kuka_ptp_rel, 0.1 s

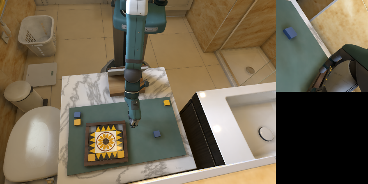R joints -1 43 106 -12 -18, 668 19 73, 13 -19 -97, 96 28 8, 25, tips 16 19 125, 15 75 126, 6 43 73. Torso joints 571. Base. Camera 936 -12 822, -49 7 -87, -1 100 9

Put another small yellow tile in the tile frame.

PTP_REL {A1 -1.72, A2 -0.80, A3 1.23, A4 0.36, A5 1.57}
GRIP(25.0)
